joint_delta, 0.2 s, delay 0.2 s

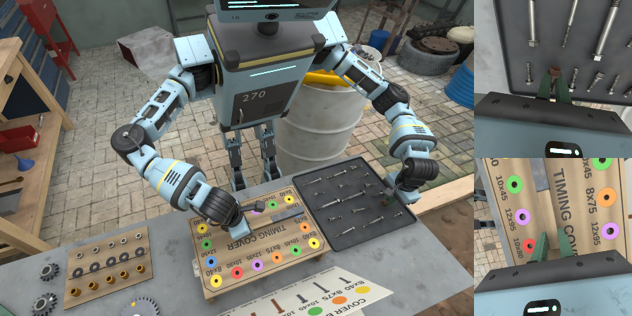R joints 95 51 -83 91 99 -72 126, 526 -239 135, 0 39 -92, 100 0 0, 21. L joints 81 38 -68 70 -112 87 -67, 575 312 37, -1 0 -100, -99 10 1, 11. Torso joints 463. Base. Camera 806 -358 838, -61 20 -77, 34 94 -2

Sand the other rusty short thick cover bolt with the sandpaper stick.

R500500500500500500500480 L545525519626531543466489 B500500500
